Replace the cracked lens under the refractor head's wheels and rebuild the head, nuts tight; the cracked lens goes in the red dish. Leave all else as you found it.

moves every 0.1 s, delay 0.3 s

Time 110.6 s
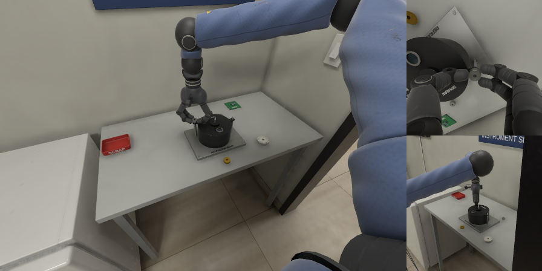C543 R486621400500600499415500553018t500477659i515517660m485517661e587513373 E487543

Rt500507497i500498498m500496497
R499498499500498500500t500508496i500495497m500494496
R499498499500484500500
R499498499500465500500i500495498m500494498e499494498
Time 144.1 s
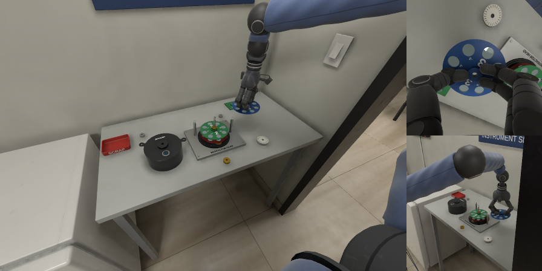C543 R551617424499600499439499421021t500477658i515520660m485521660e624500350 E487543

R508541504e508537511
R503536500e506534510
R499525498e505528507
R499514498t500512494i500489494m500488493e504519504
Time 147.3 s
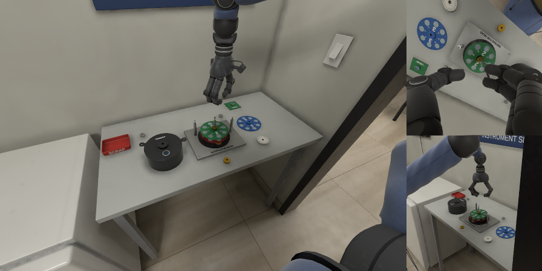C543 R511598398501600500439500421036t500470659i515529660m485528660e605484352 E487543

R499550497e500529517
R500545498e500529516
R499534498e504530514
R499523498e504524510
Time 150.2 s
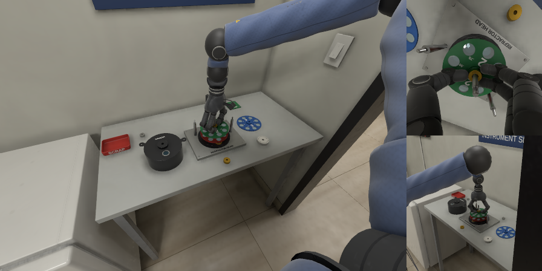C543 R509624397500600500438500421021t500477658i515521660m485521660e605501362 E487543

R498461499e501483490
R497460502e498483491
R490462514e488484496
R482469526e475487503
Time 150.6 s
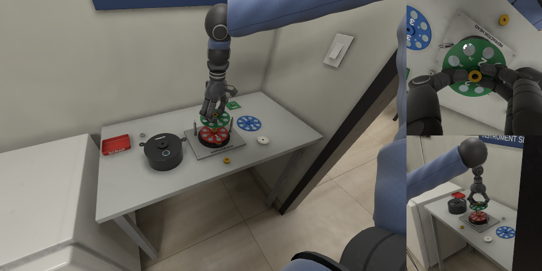C543 R509606398500600500438500421021t500477658i515521660m485521660e605493357 E487543

R476485536e466495511
R472502541e461504518
R472514542e460511521
R473520540e461516522
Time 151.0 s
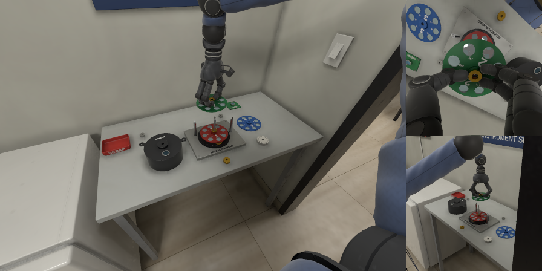C543 R502596408500600499438499421021t500477658i515521660m485521660e596486358 E487543

R476526537e464521521
R478532534t500515492i500484491m500486492e467525521
R482540527502500500500e472528520
R485546521e478531519
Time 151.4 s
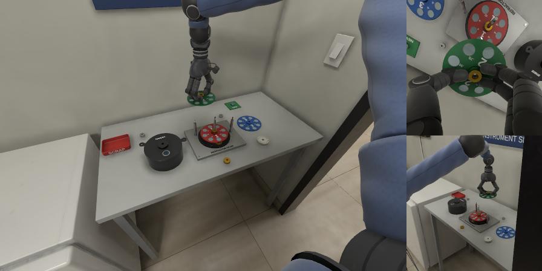C543 R491604426500600498438499421021t500477658i515521660m485521660e578492366 E487543

R490550514e485533517
R495551508e491533515
R498548502e496532513
R500542499e499529511
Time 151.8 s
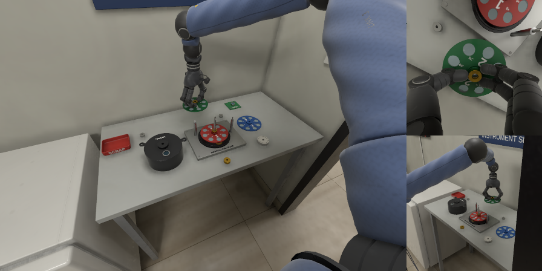C543 R484626437500600499438499421021t500477658i515521660m485521659e568504374 E487543

R500530498e499522508
R500518498t500512495i500488494m500489495e499514505
R499507498t500504498i500496498m500496498
R500502498t500499500i500501500m500501500
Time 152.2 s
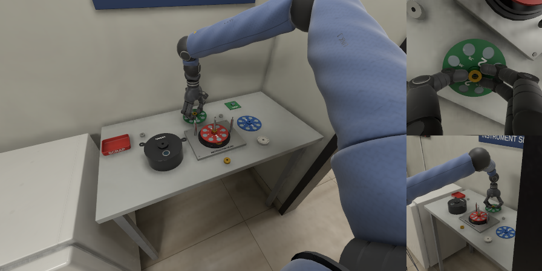C543 R484643437500600499438500421021t500477658i515521660m485521659e566514378 E487543

Rt500498500i500502500m500502500
R500499499t500496500i500504500m500504500
Rt500496500i500504500m500504500
Ri500504500
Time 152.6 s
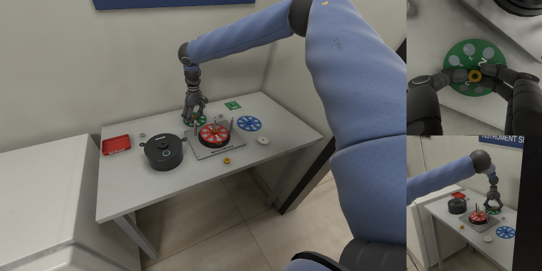C543 R484644437500600500438500421023t500476658i515522660m485521660e567516379 E487543

Ri500504501m500502500
R499497499t500498500i500506501m500503500
R499487499
R500475497i500503500
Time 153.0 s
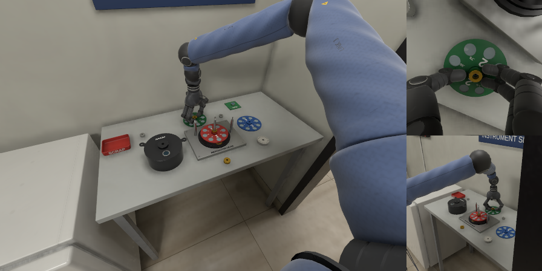C543 R484644437500600500438500421030t500472658i515525660m485525660e567516379 E487543

R504462491i500500499
R508454485e514474488
R513452477t500500501i500499500
R516455471
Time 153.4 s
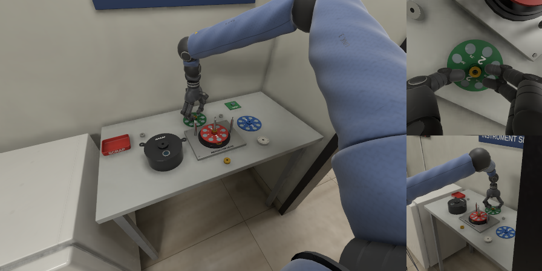C543 R486632435500600500438500421035t500470658i515529660m485528660e569510376 E487543

R519458469
R519459469e527477482
R518459468e526477481
R518459467e526479480
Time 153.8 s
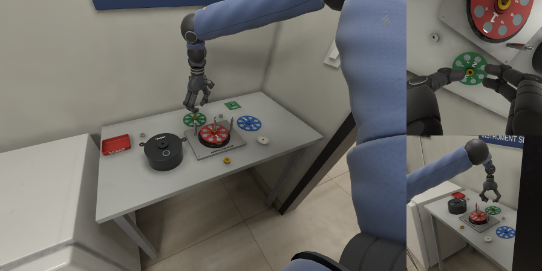C543 R493613423500600501438500421035t500470659i515528660m485528660e581498369 E487543

R520462465e528483480
R522469463e530487480
R522489463e529496485
R519512466e526508493
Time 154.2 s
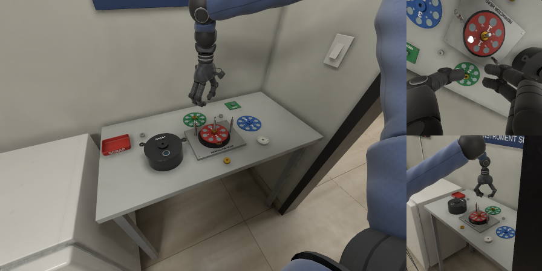C543 R501598411500600501438501421035t500470659i515528660m485528660e594488359 E487543

R512534479e515519505
R504548491e505526514
R500550497e500528517
R499546498e499526515
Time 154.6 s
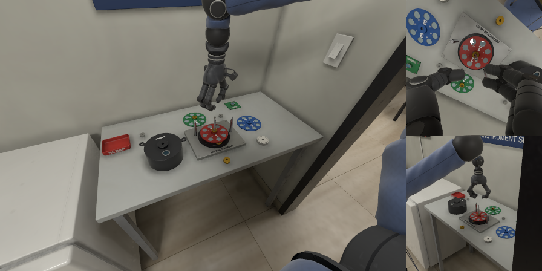C543 R509605398500600501438500421035t500470659i515528660m485528660e605490356 E487543

R500543498e499526514
R500540497e499525513
R500532498e499521510
R499523499e500516507
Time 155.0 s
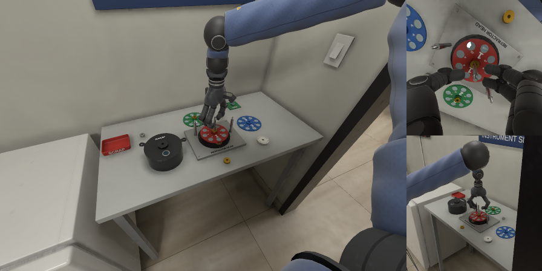C543 R509624397501600500438500421035t500470659i515528660m485528660e604500362 E487543

R499512499e501510504
hold
Rt500504500i500496500m500497501
Rt500505500m500496501
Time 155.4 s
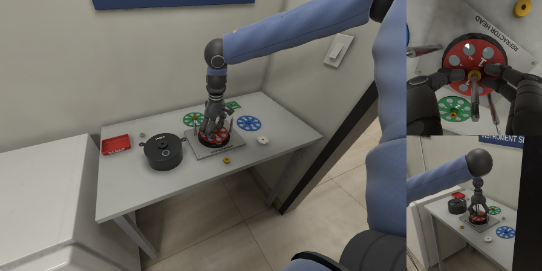C543 R509635397500600500438500421035t500470659i515528660m485527659e603506365 E487543

R500500499i500495501m500496501
Rt500503500i500496500m500496500
Rt500498500i500495500m500500501
Ri500495500
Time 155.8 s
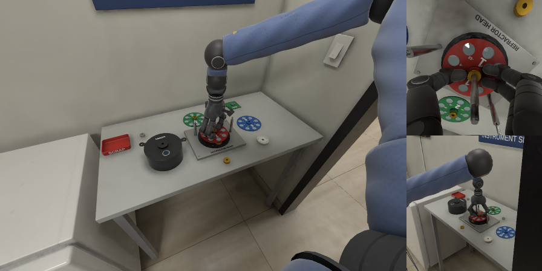C543 R509635398500600500438500421028t500474659i515524660m485525660e603506365 E487543

Rt500497500i500495500m500501500
Rt500503499i500498499m500498499
Rt500511496i500494497m500492497
Rt500517492i500489494m500487495
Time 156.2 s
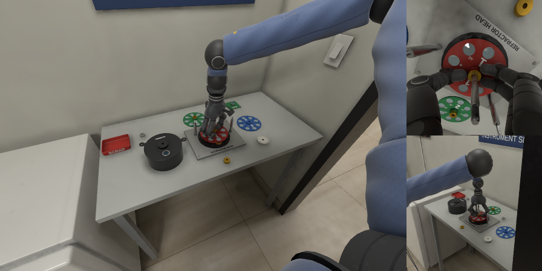C543 R509635398500600500438500421026t500473658i515520660m485523660e603506365 E487543

Rt500516492i500487494m500488495
Rt500516492i500485493m500487494
Rm500486494
hold
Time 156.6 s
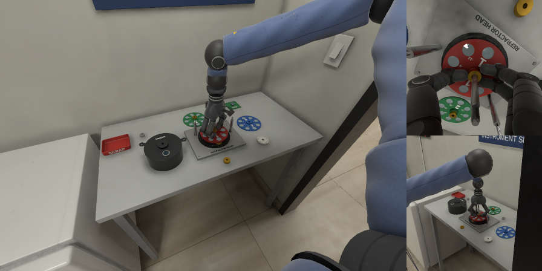C543 R509635398500600500438500421021t500476657i515520659m485521659e603506365 E487543

hold
R499493499
R499484499
R499473499
R499466499e504484491
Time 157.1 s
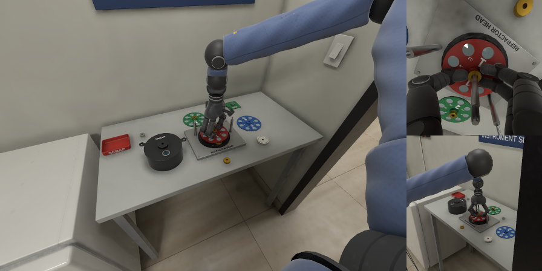C543 R509635398500600500438500421021t500477658i515520660m485521659e603506365 E487543

R499463499e503482490
R499463499e502483490
R499463499e502484490
R499463499e501484491
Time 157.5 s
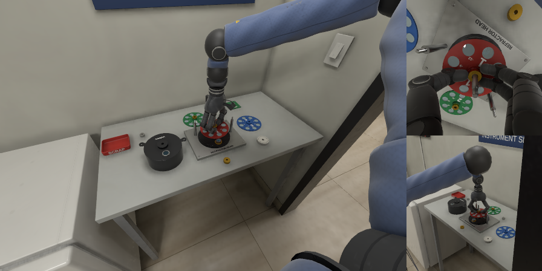C543 R509623397500600500438500421021t500477658i515520660m485521660e605499361 E487543

R497459500e500482490
R493458501e495481491
R479463505e481483498
R465474509e467487507
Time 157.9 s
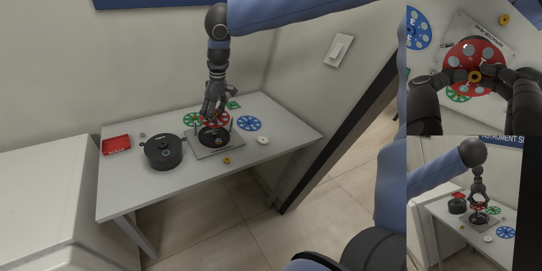C543 R509605398500600500438500421021t500477658i515520660m485521660e605491356 E487543

R455491513e457495515
R451506514500499500500i500484492m500485492e454503518
R452515514e454510520
R454520512e456513519
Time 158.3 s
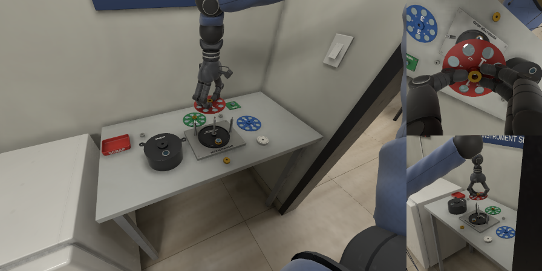C543 R498595401500600500438500421021t500477658i515520660m485521660e592485359 E487543

R455522512501499501500
R456524512
R457527512501499500500
R458529511
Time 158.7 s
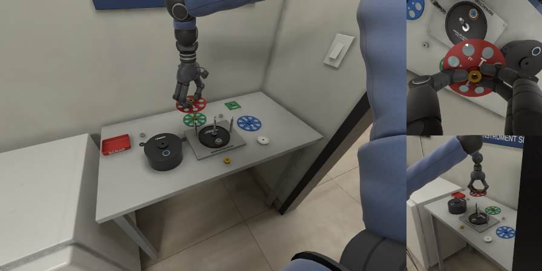C543 R478602407500600499439500421021t500477658i515520661m485521660e572489366 E487543

R460532511e460524514
R464536510e463525512
R471541508501499501500e468528512
R477544506
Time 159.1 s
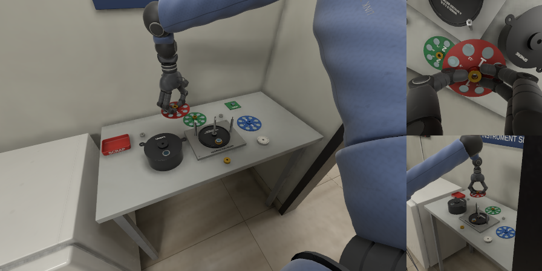C543 R459614413501600499440500420021t500477658i515520661m485521660e553498373 E487543

R487543503
R495540500t500515493i500484491m500485491
R501528500
R501516499t500511495i500488494m500489494
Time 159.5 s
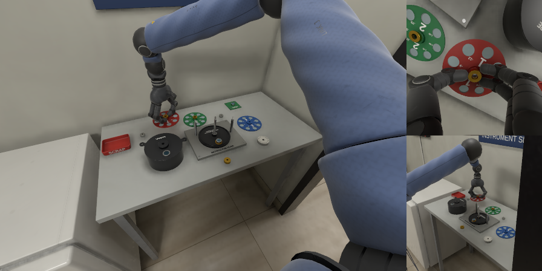C543 R447635417501600499441499419021t500477658i515520661m485521660e541510377 E487543

R500506498t500504498i500496498m500496498
R500502498t500499500i500501500m500501500
Rt500498500i500503500m500502500
Rt500496500i500504500m500504500
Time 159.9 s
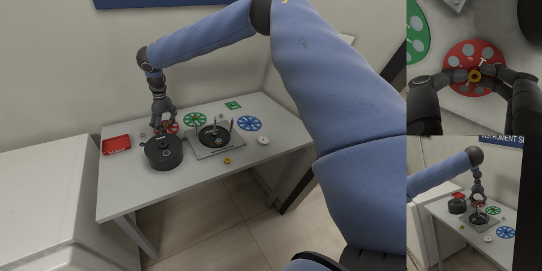C543 R447644417500600500441500419021t500477658i515520661m485521660e541516379 E487543

Rt500495500i500505500m500505500
Rt500497500
R499499499i500504500
hold
